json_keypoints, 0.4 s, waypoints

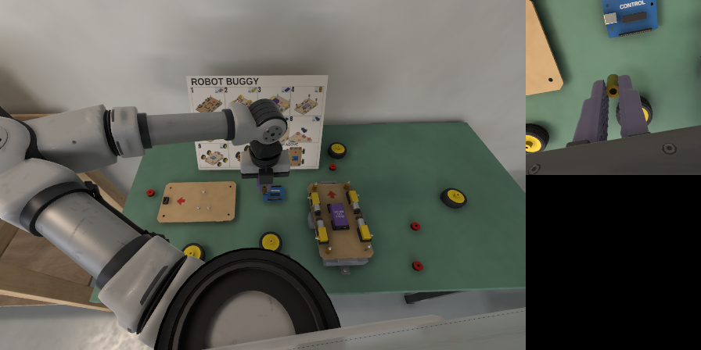R 564 -55 128, 0 1 -100, -7 -100 -1, 12. Base. Head -7 54. Camera 242 -9 634, 58 -7 -81, -13 -99 0
{"arm": {"points": [563.5, -55.8, 247.8, 564.9, -39.2, 127.9, 562.7, -70.8, 127.7]}, "base": [0.0, 0.0, 0.000], "head": [-0.128, 0.948]}

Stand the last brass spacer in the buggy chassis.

{"arm": {"points": [466.7, -193.2, 248.9, 467.1, -183.1, 128.9, 465.7, -203.0, 128.9]}}
